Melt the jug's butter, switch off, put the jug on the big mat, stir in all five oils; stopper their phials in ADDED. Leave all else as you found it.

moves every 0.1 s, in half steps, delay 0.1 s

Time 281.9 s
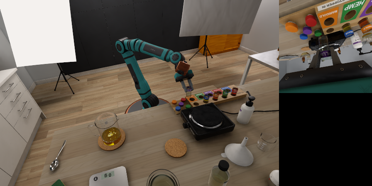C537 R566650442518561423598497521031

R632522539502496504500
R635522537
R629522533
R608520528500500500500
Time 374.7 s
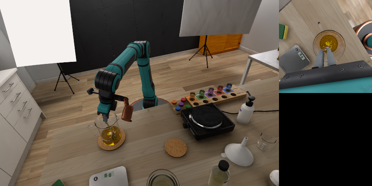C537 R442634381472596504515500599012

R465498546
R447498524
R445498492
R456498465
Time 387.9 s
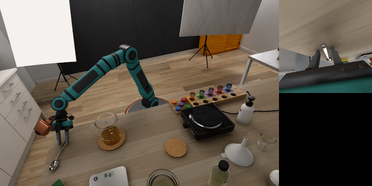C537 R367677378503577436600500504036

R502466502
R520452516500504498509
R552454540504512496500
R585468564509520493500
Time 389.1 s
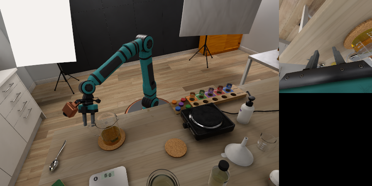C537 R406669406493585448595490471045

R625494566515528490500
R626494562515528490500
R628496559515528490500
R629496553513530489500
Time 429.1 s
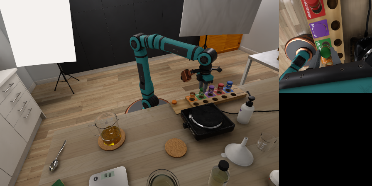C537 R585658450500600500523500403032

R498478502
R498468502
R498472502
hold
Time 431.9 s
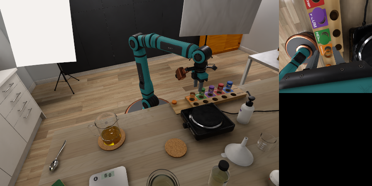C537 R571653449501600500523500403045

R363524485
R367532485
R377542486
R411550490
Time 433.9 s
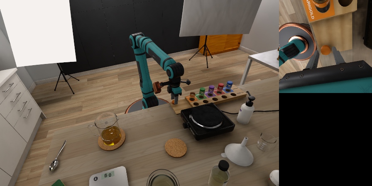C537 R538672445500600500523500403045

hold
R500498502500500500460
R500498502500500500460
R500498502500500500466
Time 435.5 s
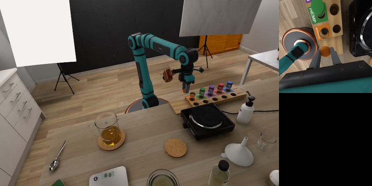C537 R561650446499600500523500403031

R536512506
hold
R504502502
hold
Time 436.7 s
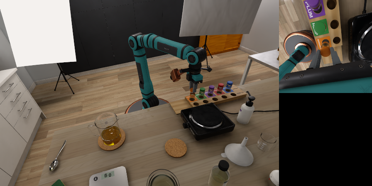C537 R568653447500600500523500403031

R502528502
R500528502
R498526502
R498528502
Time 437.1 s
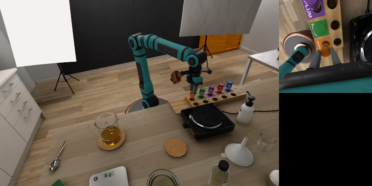C537 R569656447500600500523500403031

hold
R500508502
R500492502
R500478502
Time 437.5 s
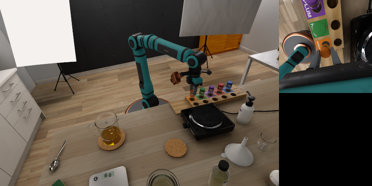C537 R569658447500600500523500403032

R498466502
R498470502
R498484502
hold
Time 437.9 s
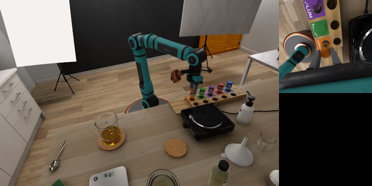C537 R569653447500600500523500403032

hold
hold
hold
R500506502
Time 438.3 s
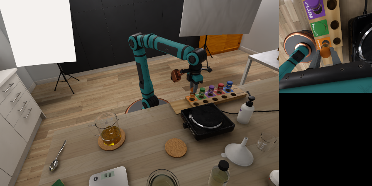C537 R568653447500600500523500403032

R500514502
R500522502
R500522502500500500513
hold
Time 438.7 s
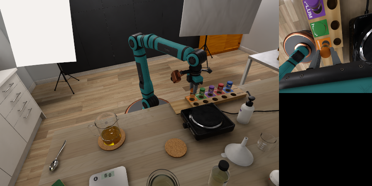C537 R569656447500600500523500403033

hold
hold
hold
R498486502
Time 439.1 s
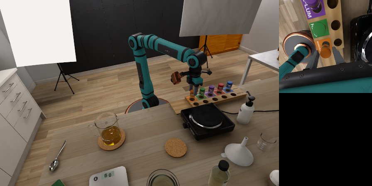C537 R569657447500600500523500403045

R498474502
R498466502
R500466502
R500476502
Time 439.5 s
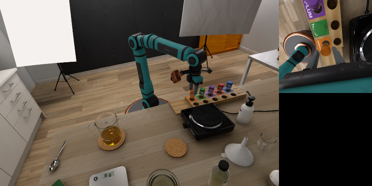C537 R569654447500600500523500403045

hold
hold
hold
R498498502500500500465
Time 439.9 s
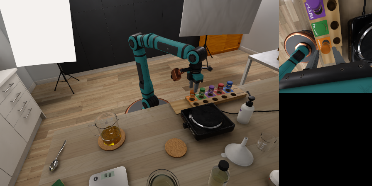C537 R569651447500600500523500403045

hold
hold
hold
R500502502
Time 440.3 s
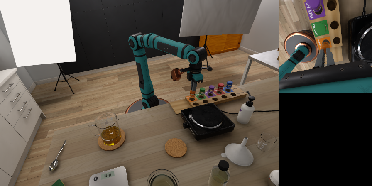C537 R569651447500600500523500403009

R500510502
R500518502
R500522502
R498524502
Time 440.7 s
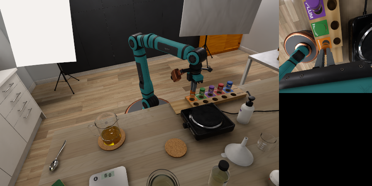C537 R569653447500600500523500403009

R498530502
R500532500
R500532500
R500526500
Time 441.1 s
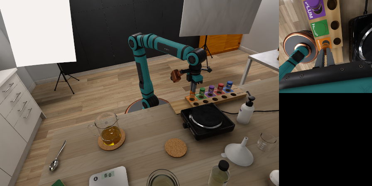C537 R569654447501600500523499403009

R500514500
R500502500
R500490502
R500486502
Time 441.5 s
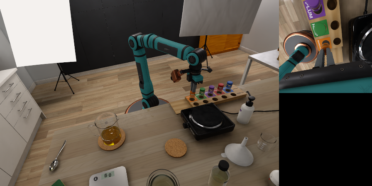C537 R569654447500600500523500403009

R498486504
R498490504498500500532
hold
hold
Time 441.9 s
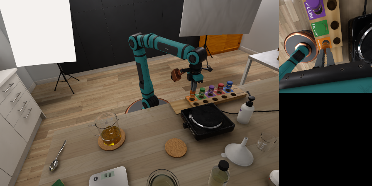C537 R569652447500600500523500403017

hold
R498502502
R498510502
R500516502
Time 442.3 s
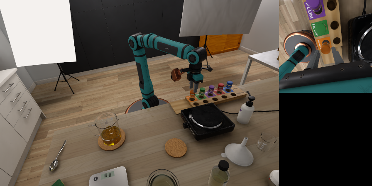C537 R569652447500600500523500403041

R500520502
R500516502
hold
hold
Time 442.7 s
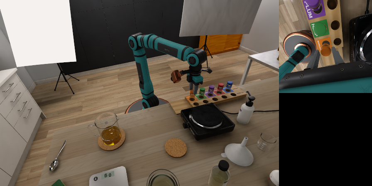C537 R569656447500600500523500403041

hold
R498498500500500500460
hold
hold
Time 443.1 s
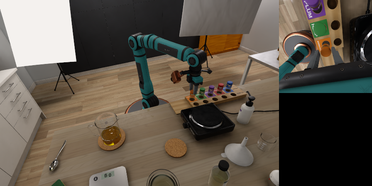C537 R569656447500600500523500403031

hold
R500496502
R500490502
R500486502
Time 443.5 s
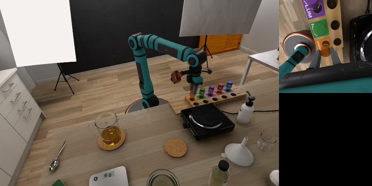C537 R569656447500600500523500403031

R498482502
R498486502
R498490502
R500494502
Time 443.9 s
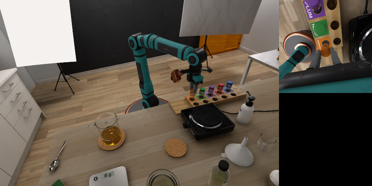C537 R569654447500600500523500403031

hold
hold
hold
hold
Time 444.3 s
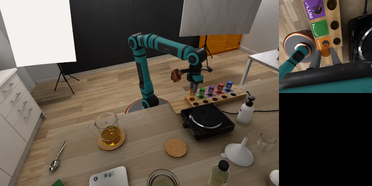C537 R569653447500600500523500403031

hold
hold
hold
R498504502
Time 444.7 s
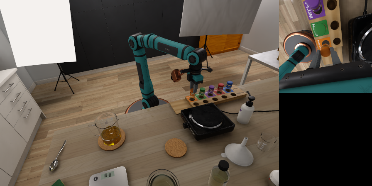C537 R569653447500600500523500403031

R498508502
R498512502
R498512502500500500513
R498508502
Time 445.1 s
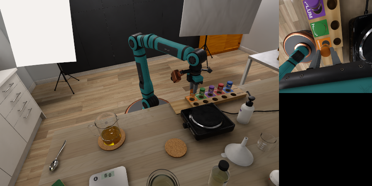C537 R569655447500600500523500403031

R498504502
hold
R498496502
R500484502
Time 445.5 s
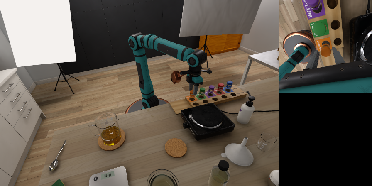C537 R568656447500600500523500403044

R500468504500500500516
R496440514
R493420527
R489410547
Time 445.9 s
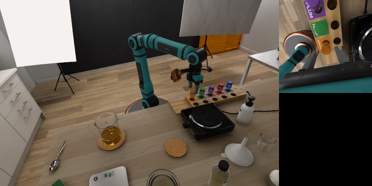C537 R568650448500600500523500403060

R485418561
R485436559
R489456545
R493476523
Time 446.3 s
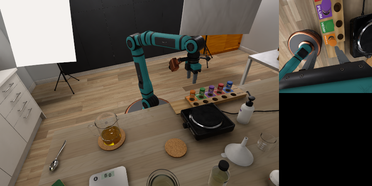C537 R566636457500600500523500403060

hold
R500496504
hold
hold
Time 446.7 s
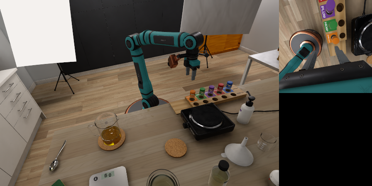C537 R566635459500600500523500403060

hold
hold
hold
hold
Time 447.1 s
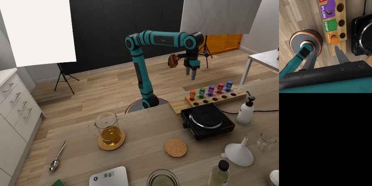C537 R566635459500600500523500403060

hold
hold
hold
hold
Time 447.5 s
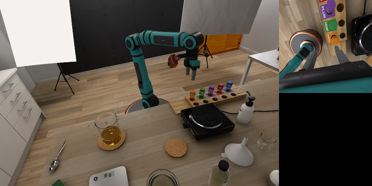C537 R566635459500600500523500403060

hold
hold
hold
hold
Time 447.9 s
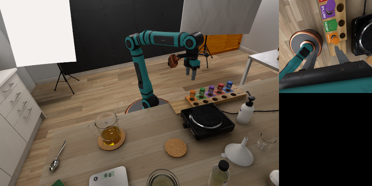C537 R566635459500600500523500403060

done
